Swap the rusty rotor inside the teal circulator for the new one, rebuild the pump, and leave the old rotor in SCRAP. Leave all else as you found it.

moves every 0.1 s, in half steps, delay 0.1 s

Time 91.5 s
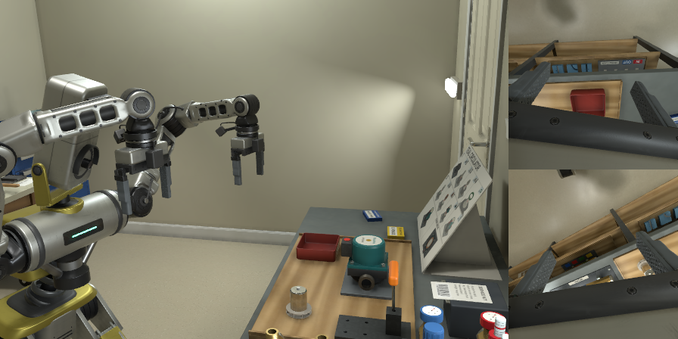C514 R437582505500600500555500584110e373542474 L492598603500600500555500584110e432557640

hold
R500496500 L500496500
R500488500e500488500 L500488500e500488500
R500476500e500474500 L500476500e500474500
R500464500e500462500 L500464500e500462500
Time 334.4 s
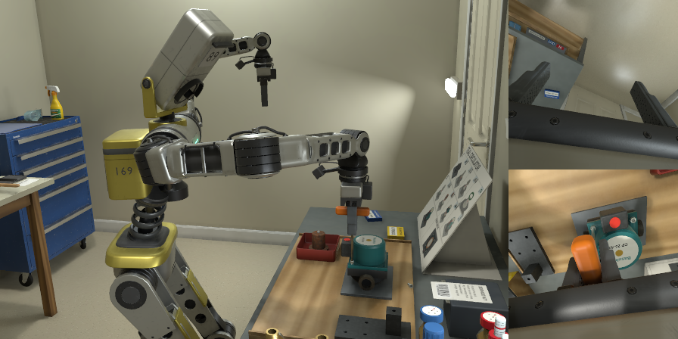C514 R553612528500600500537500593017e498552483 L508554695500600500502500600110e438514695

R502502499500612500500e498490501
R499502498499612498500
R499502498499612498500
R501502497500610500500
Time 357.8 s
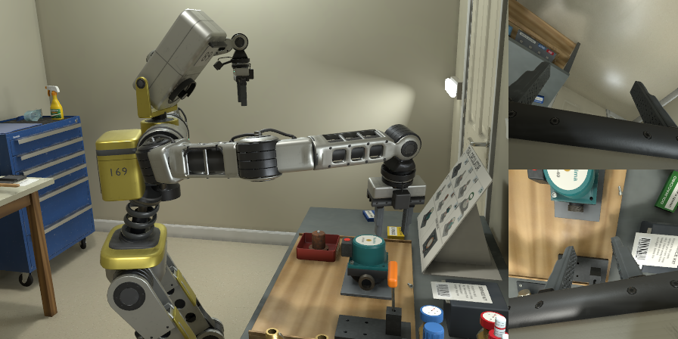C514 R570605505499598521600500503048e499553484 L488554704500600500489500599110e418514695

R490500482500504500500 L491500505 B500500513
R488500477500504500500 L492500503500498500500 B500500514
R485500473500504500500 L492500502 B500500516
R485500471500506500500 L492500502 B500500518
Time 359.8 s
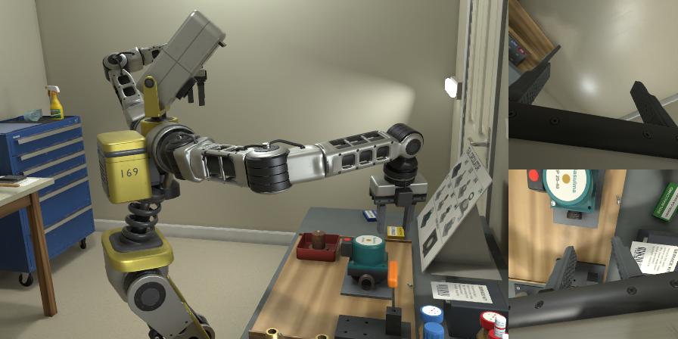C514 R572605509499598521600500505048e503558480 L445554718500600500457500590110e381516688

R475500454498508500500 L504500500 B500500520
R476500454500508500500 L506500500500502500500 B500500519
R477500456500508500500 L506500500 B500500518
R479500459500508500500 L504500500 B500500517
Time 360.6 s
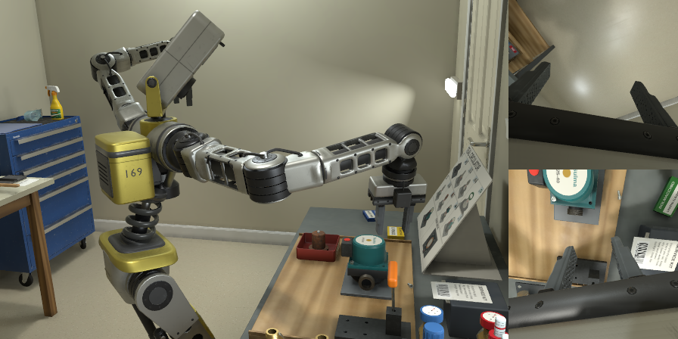C514 R571605507499598521600500504048e502562480 L431554720500600500448500585110e372515684

R486500475500504500500 L508500501 B500500508
R488498479500504500500 L508500499 B500500507
R492500483500504500500 L508500499500502500500 B500500505
R493500485 L508500499
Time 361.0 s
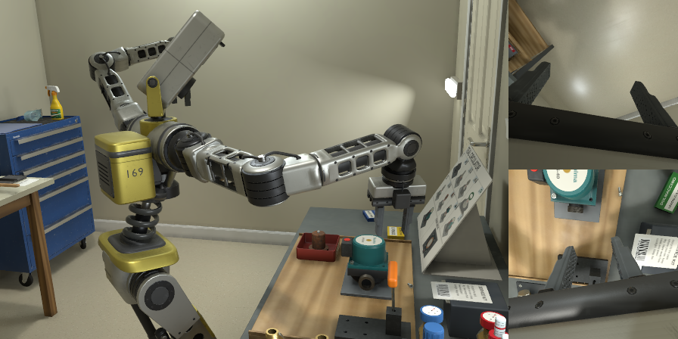C514 R570605505499598521600500502048e501564479 L430554720500600500447500585110e370515683

R493500487500502500500 L508500499500502500500
R495500489 L508500499500502500500
R496500496500502500500 L506500501
R498500498
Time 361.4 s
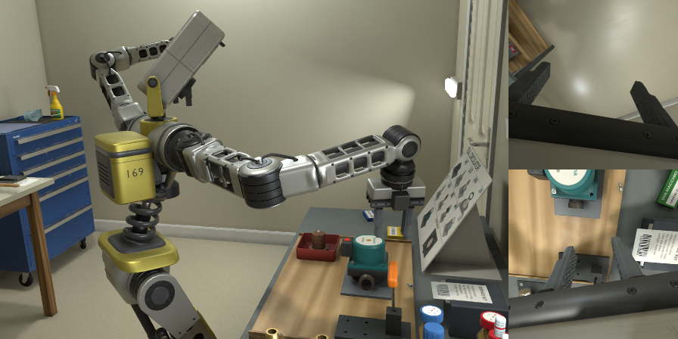C514 R569605503500598521600500501048e500564478 L431554720500600500448500585110e371514683

hold
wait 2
E494499
E473494
E442486
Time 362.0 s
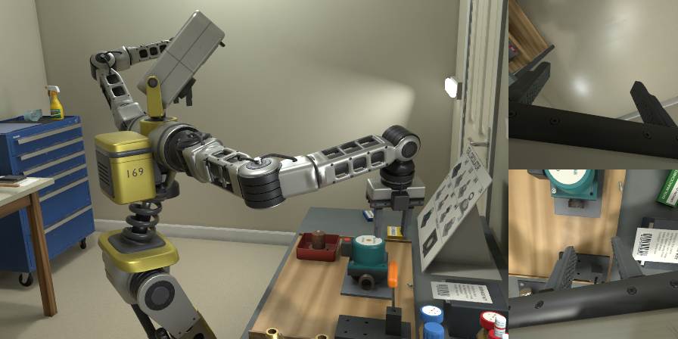C514 R569605503500598521600500501048e499565478 L431554720500600500448500585110e371514683

E413478
E401475
E411477
E440484
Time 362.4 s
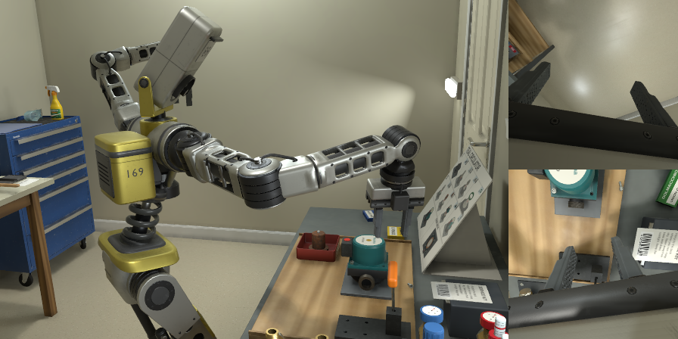C514 R569605503500598521600500501048e500565478 L431554720500600500448500585110e371514683

hold
hold
hold
hold
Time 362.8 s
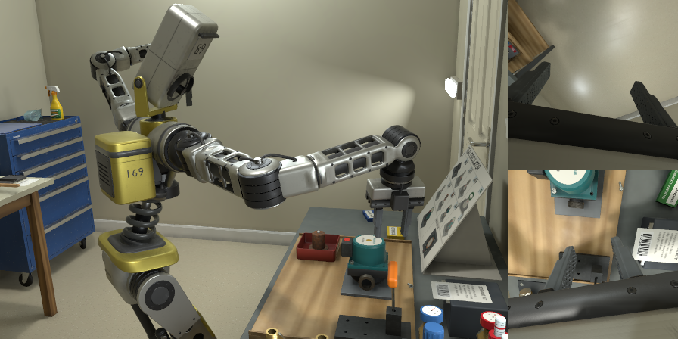C514 R569605503500598521600500501048e500565478 L431554720500600500448500585110e371514683

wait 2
R518514521509498501476
R535530541518496501500
R548540556520494502500
R554542560522492501500
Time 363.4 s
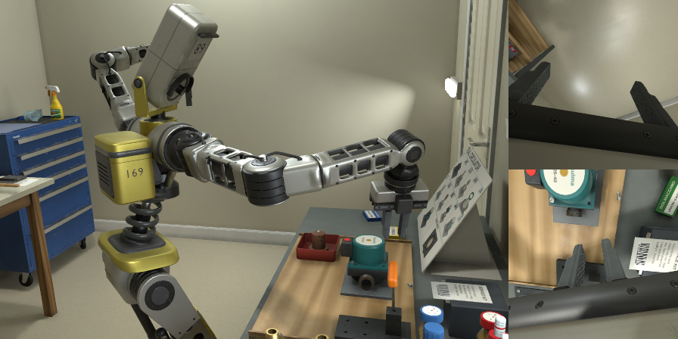C514 R573608507499596527600500502024e503564480 L431554720500600500448500585110e371514683

R554546560524492501500
R552548556523494499500
R542552543514496498500
R529558527506498499500
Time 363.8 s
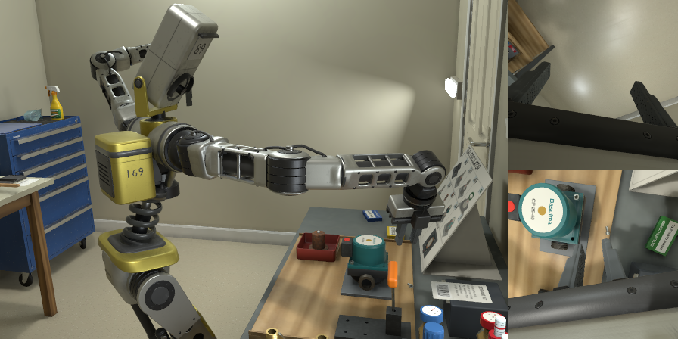C514 R584617520496590543600500508024e514562489 L431554720500600500448500585110e371514683

R519570514
R511580506
R505574502
R500558500
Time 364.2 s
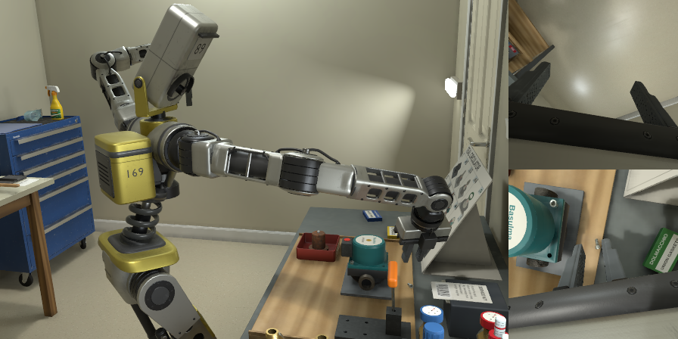C514 R589632524496589545600500509024e521566497 L431554720500600500448500585110e371514683

R500532500
hold
hold
hold
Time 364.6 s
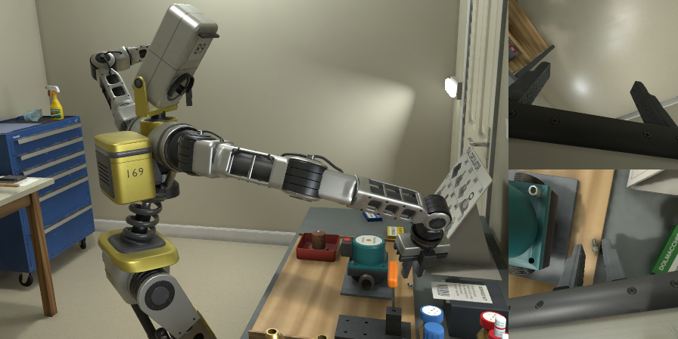C514 R589640524496589545600500509024e522569499 L431554720500600500448500585110e371514683

hold
R499514498500502500500
R499528498500504500500
R499532498500506500500
R502526499
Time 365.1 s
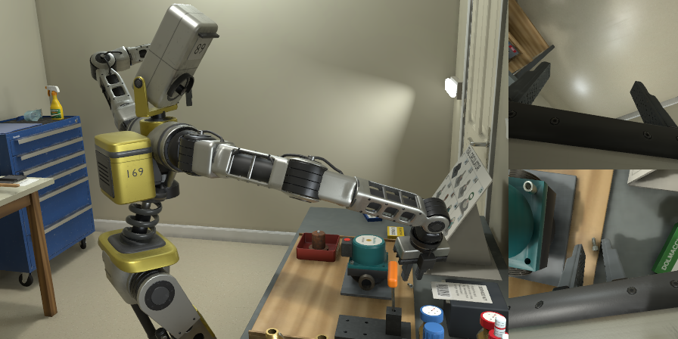C514 R589643524497589545600500507024e522570499 L431554720500600500448500585110e371514683

R500520500
R501512502
R500506500
hold
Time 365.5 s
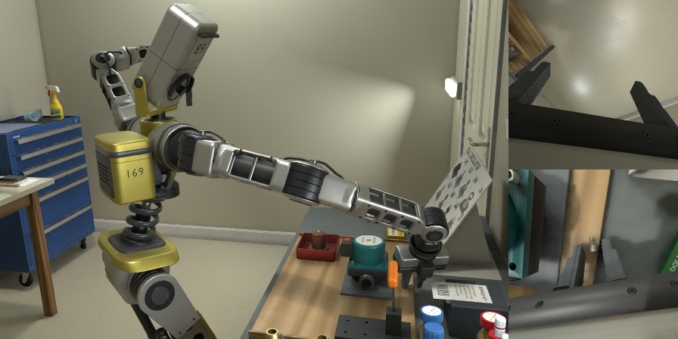C514 R589647524498589545600500506024e523572500 L431554720500600500448500585110e371514683

hold
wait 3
R498500501
hold
hold
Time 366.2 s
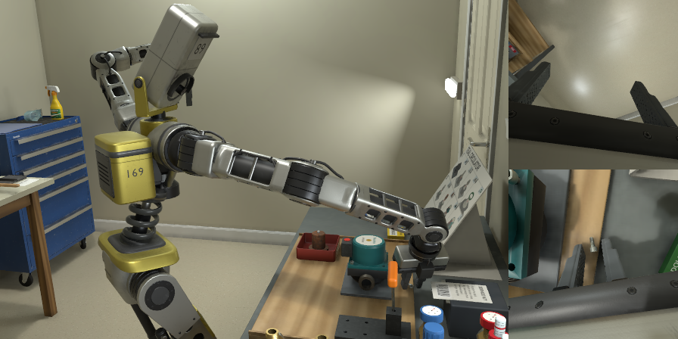C514 R588648524498589545600500506024e523572500 L431554720500600500448500585110e371514683

hold
R501500502500500500493
hold
R500500500500500500493
hold
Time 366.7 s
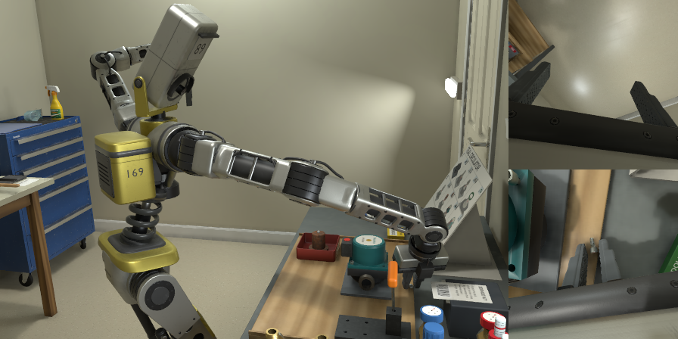C514 R589648524498589545600500506010e523572500 L431554720500600500448500585110e371514683

R500500500500500500497
R500500500
R500500500500500500497
hold
R500488500
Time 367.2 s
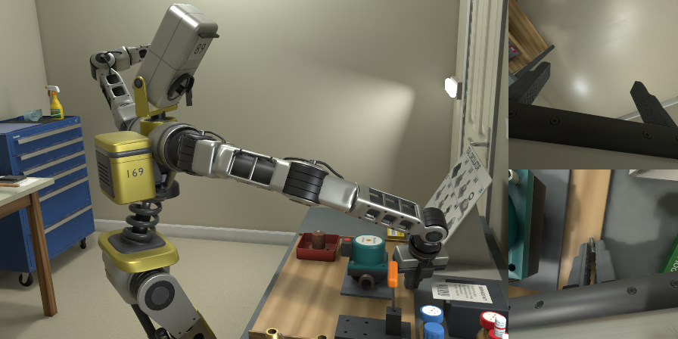C514 R589648524498589545600500506009e523572500 L431554720500600500448500585110e371514683

R500468500e496478491
R500450500
R500440500
R500440500
